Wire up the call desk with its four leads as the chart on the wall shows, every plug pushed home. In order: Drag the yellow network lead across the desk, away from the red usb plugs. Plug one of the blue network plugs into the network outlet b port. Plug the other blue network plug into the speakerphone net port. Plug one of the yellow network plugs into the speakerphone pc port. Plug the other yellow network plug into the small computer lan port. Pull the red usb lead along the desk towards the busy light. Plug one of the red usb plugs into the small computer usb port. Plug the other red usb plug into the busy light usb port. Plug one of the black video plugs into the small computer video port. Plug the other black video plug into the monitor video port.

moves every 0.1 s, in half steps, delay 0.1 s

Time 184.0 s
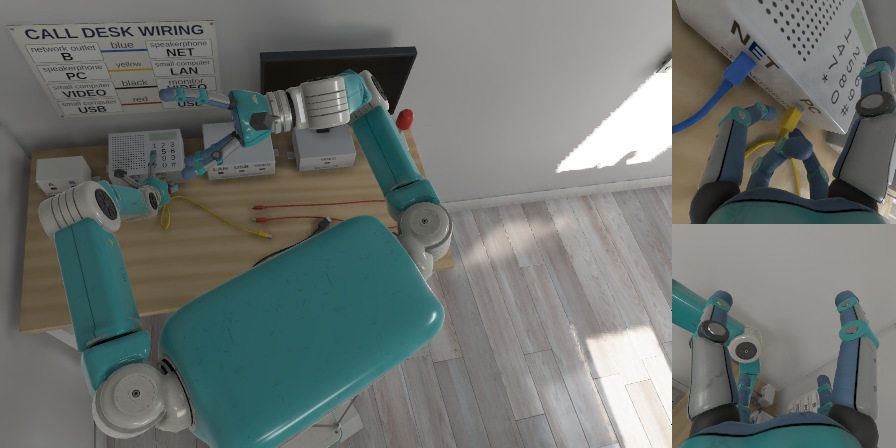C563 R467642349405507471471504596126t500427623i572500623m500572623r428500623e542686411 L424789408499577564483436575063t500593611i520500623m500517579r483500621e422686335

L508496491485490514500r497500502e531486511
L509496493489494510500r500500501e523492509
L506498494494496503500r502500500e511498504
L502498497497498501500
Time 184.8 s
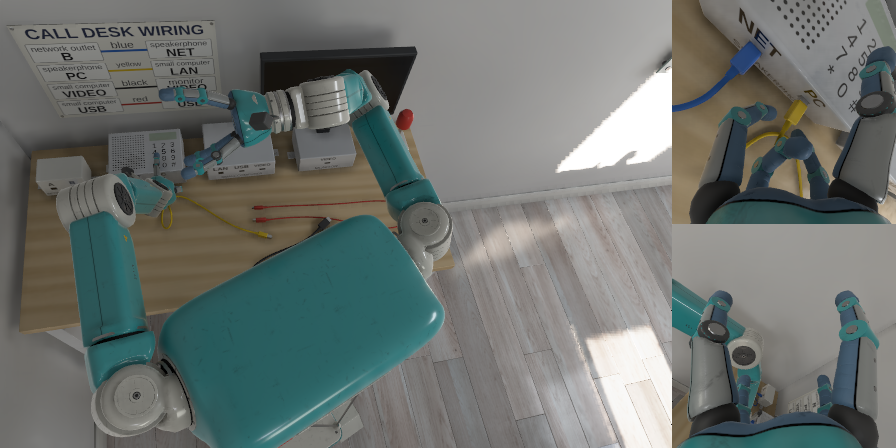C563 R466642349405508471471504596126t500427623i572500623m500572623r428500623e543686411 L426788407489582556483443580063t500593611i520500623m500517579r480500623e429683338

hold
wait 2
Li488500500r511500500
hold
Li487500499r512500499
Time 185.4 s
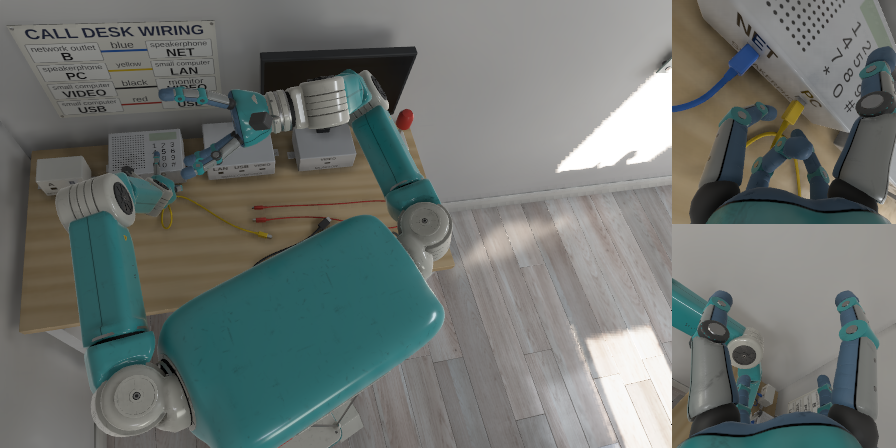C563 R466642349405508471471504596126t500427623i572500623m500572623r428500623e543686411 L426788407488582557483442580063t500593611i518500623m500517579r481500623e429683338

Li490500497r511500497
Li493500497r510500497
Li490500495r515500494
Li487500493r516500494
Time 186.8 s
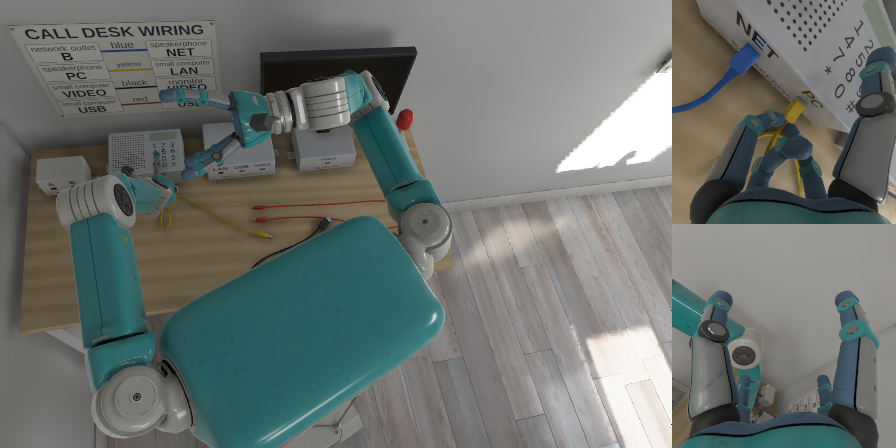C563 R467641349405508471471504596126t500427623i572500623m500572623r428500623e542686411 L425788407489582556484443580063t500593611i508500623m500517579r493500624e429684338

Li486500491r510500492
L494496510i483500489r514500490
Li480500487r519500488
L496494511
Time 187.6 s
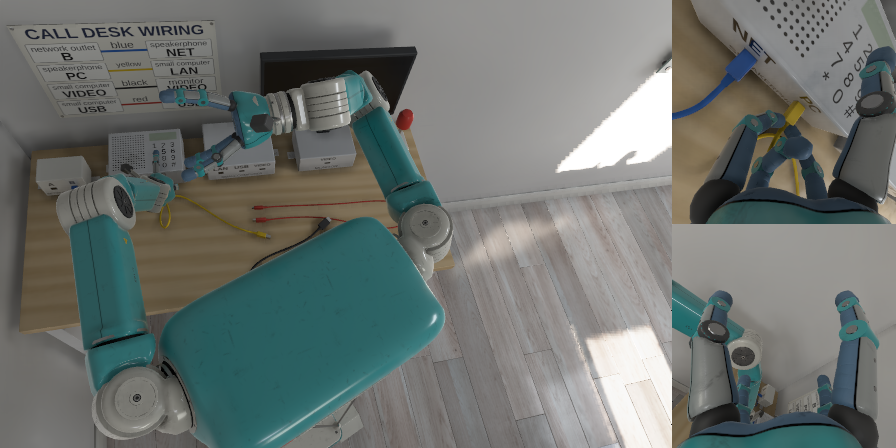C563 R467641348405508471471504596126t500427623i572500623m500572623r428500623e542686411 L425788408489583555484444581063t500593611i507500622m500517579r491500622e428685338

Li492500497r513500496
Li489500495r514500496
L491494520i485500493r515500495
L492496514i482500491r517500492
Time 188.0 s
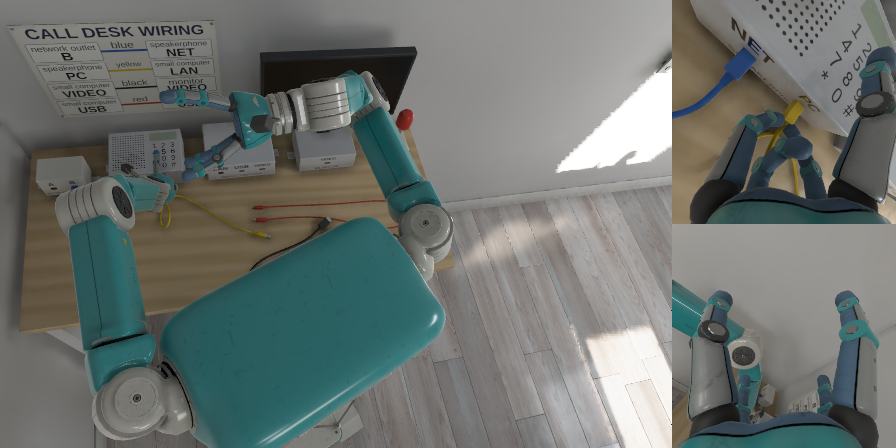C563 R467641348405508471471504596126t500427623i572500623m500572623r428500623e542686411 L425788408489583555484444581063t500593611i508500623m500517579r492500624e428685338

L495498504i481500489r520500488e482506494
L499500495e476504490
L502500489e476506490
L503500488e480504491
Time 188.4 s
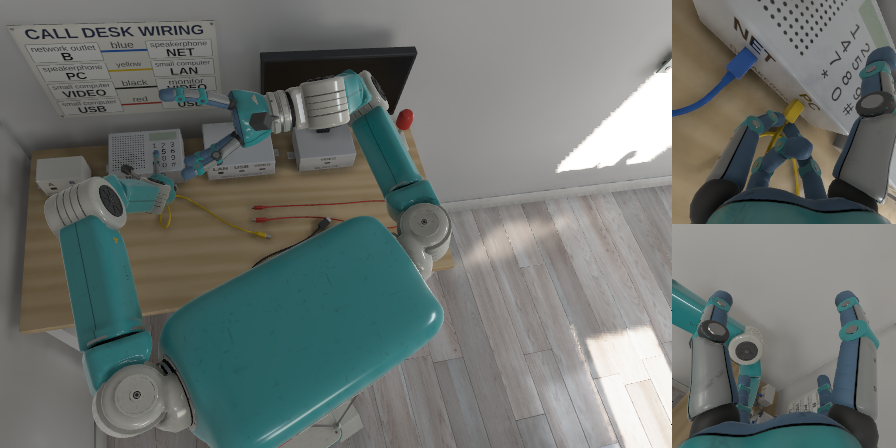C563 R466642349405508471471504596126t500427623i572500623m500572623r428500623e542686411 L425788408488582557484442580063t500593611i508500624m500517579r493500624e425685336

Li493500494r504500495
Li492500494r504500496
Li491500493r504500496
Li505500498r492500499
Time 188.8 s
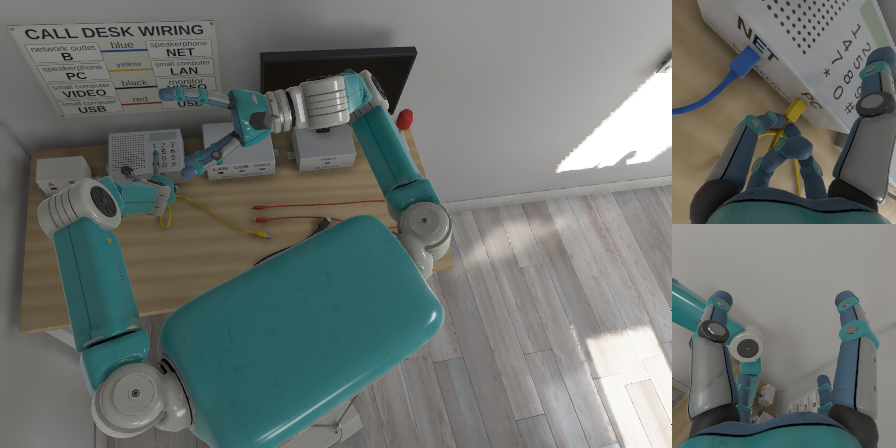C563 R466642349405508471471504596126t500427623i572500623m500572623r428500623e542686411 L425788407488581557484442580063t500593611i506500622m500517579r491500624e422685335

Li511500500r489500500
Li511500500r489500499
L501498498i514500502r489500501
Li510500502r495500500
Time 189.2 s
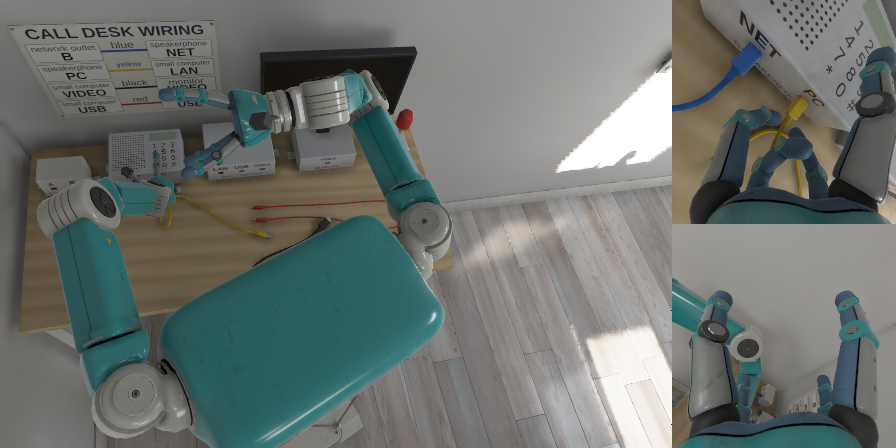C563 R466642349405508471471504596126t500427623i572500623m500572623r428500623e542686411 L426788407488582557484442580063t500593611i514500621m500517579r482500623e422685335

Li506500502
hold
Lr501500500
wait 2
L502478492e487484495
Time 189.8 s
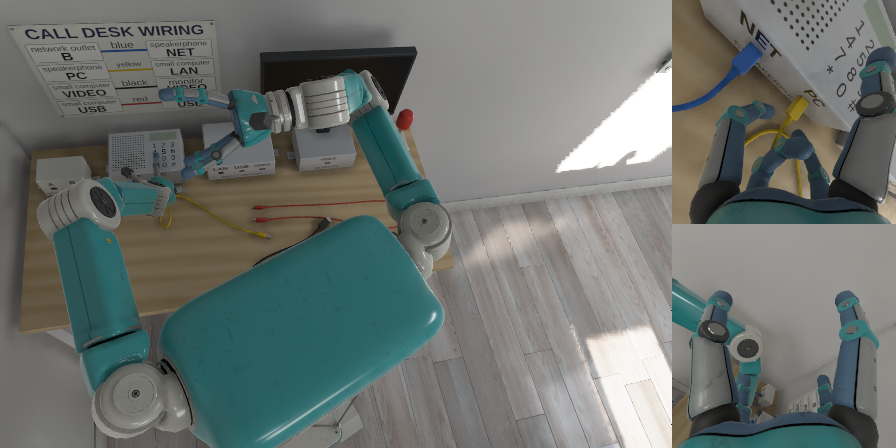C563 R466642349405508471471504596126t500427623i572500623m500572623r428500623e542686411 L425788407488582557483442580063t500593611i522500623m500517579r478500623e422685335

L506460482497504501500e478466487
L512456475495514501500e480456486
L520466470490526501500e495456493
L522474471489532503500
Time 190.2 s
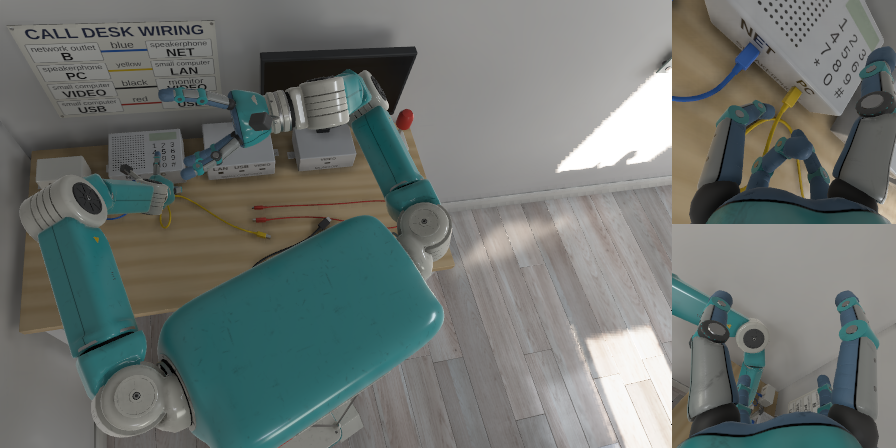C563 R466642349405508471471504596126t500427623i572500623m500572623r428500623e542686411 L427781403492583555490445583063t500593611i522500623m500517579r479500623e419679333

L523482472488532505500
L523488472488532505500
L523490472490534506500
L523492469491534507500
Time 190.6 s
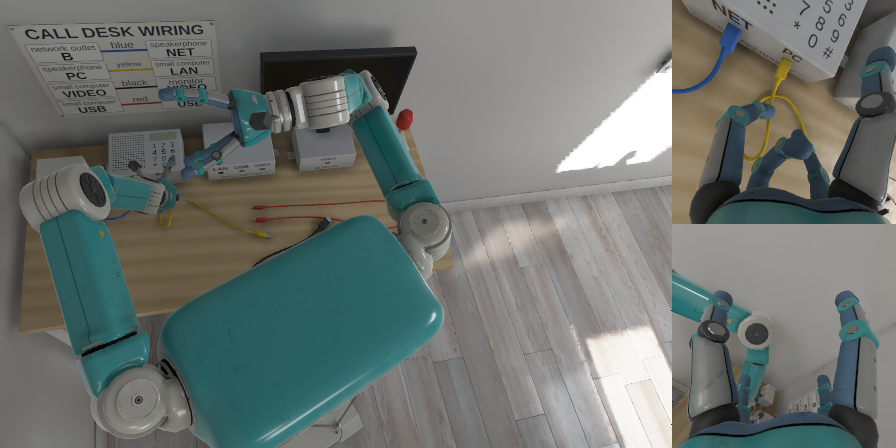C563 R466641349405508471471504596126t500427623i572500623m500572623r428500623e542686411 L432778397502588548512452587063t500593611i522500623m500517579r479500623e422670333

L524494470493536505500
L524496470494536506500
L524496470497534505500
L524494470499534506500
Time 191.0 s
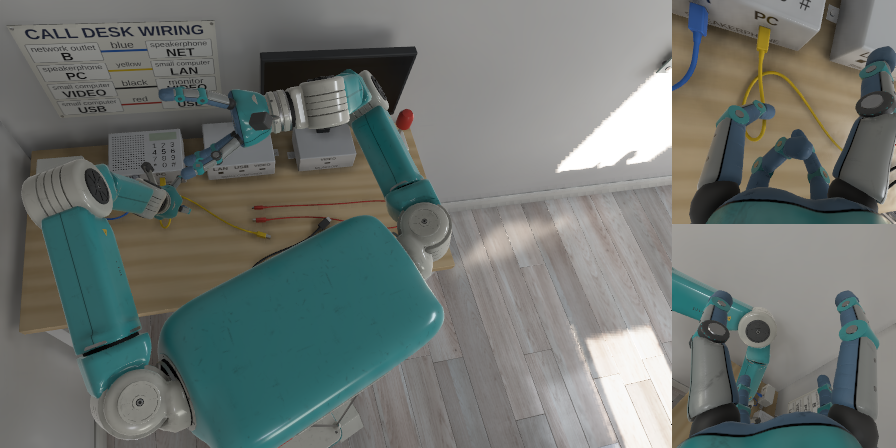C563 R466642349405508471471504596126t500427623i572500623m500572623r428500623e542686411 L438778390509590542538458582063t500593611i522500623m500517579r479500623e425666333

L523494472500534504500
L523494472500536504500
L524496470501536503500
L524492470503536502500
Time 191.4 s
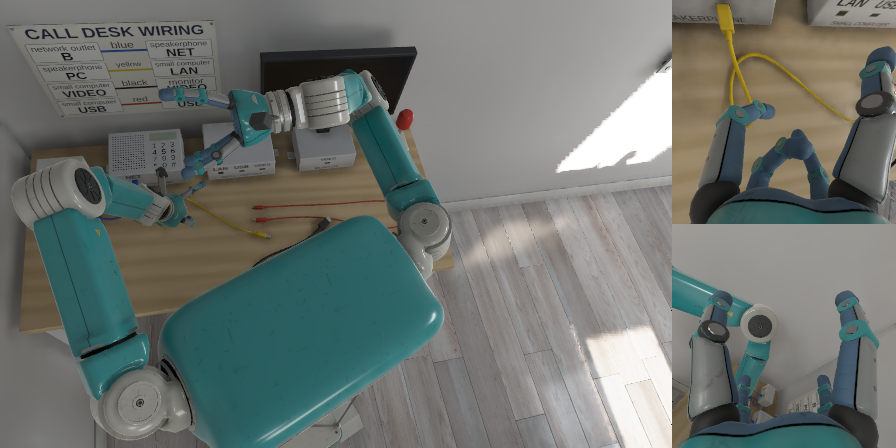C563 R466642349405508471471504596126t500427623i572500623m500572623r428500623e542686411 L443777384517591538560460569063t500593611i522500623m500517579r479500623e422665332

L523492469503534502500
L523492469505534503500
L523492472506534501500
L522492474505534499500
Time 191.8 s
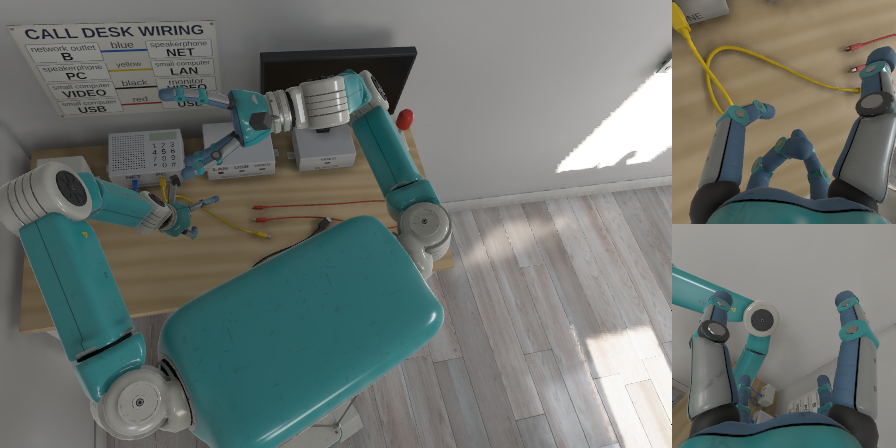C563 R466642349405508471471504596126t500427623i572500623m500572623r428500623e542686411 L448776377525590535576459550063t500593611i522500623m500517579r479500623e418664329

L523492472506536497500
L523492472506536497500
L522492471505536496500
L521492473506534494500
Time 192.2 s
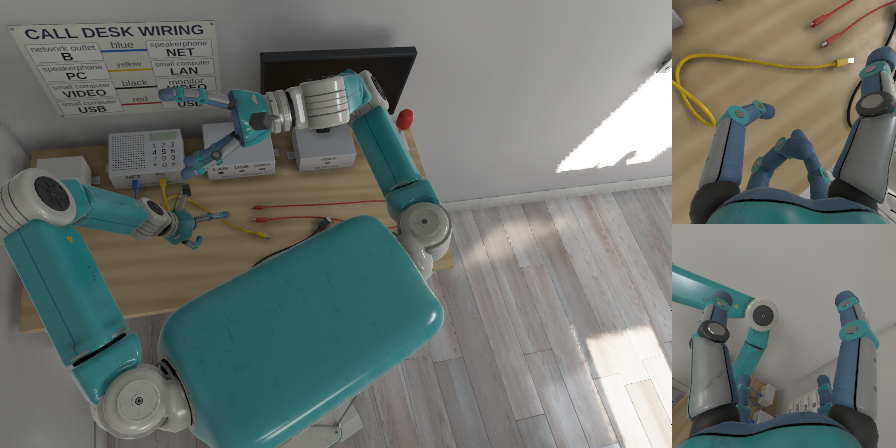C563 R466642349405508471471504596126t500427623i572500623m500572623r428500623e542686411 L453775371536588531586456526063t500593611i522500623m500517579r479500623e413665327

L521492473506532494500
L521494475506530494500
L517494482505524496500
L509496489502514497500
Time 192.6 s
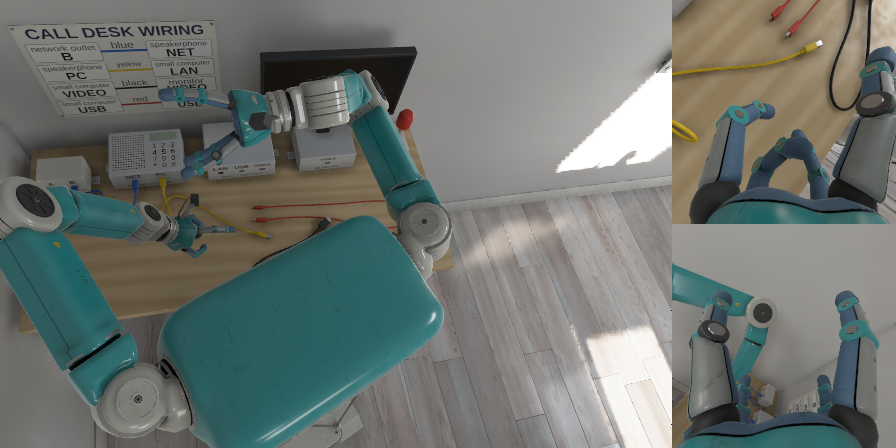C563 R466642349405508471471504596126t500427623i572500623m500572623r428500623e542686411 L458774366546585525588452503063t500593611i522500623m500517579r479500623e408667324

hold
hold
hold
B500500499
B500500491
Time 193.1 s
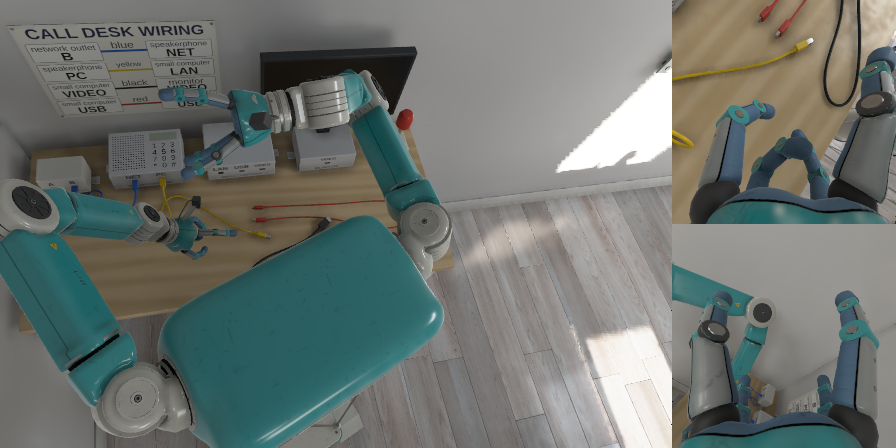C563 R466642349405508471471504596126t500427623i572500623m500572623r428500623e542686411 L458774365548585523587451499063t500593611i522500623m500517579r479500623e407668323

B500500476
L503496499 B500500459
B500498446
R504498502 B500496439
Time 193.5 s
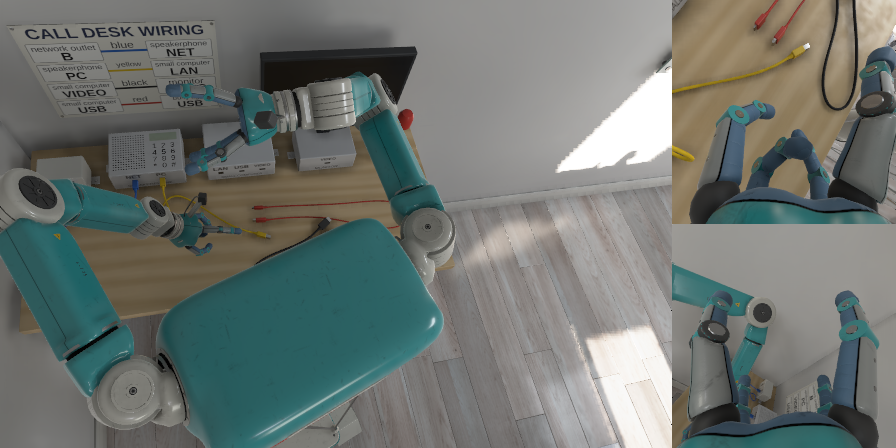C563 R469641352403508477478504597126t500427623i572500623m500572623r428500623e549686409 L463774368549585520587451494063t500593611i522500623m500517579r479500623e408668330

B500495434
L502498501 B500493435
L503498499 B500490441
B500488454
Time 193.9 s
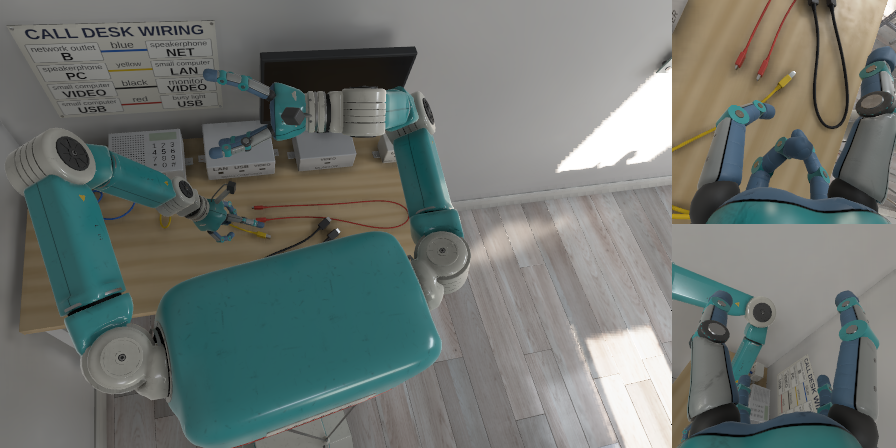C563 R480641359400508496497504600126t500427623i572500623m500572623r428500623e570686400 L477774377552585510584451477063t500593611i522500623m500517579r479500623e416668350

B500486468
L498498500 B499485484
R497498495 L496498497
hold
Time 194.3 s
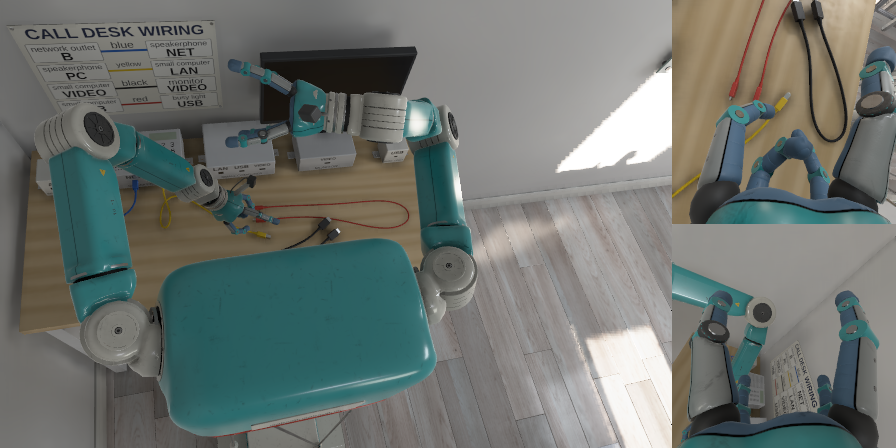C563 R486642364401508507507504600126t500427623i572500623m500572623r428500623e579686394 L485774382553585505581451469063t500593611i522500623m500517579r479500623e421668360

hold
hold
hold
R502496498 L502496498
